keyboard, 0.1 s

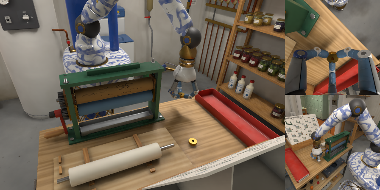R 174 446 680, -1 100 0, 84 1 54, 23, tips 0 -19 131, 17 10 131, -17 9 131. Base. Camera 519, 1 54 84, 100 -2 0

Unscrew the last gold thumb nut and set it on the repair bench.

> f19 s1 x15
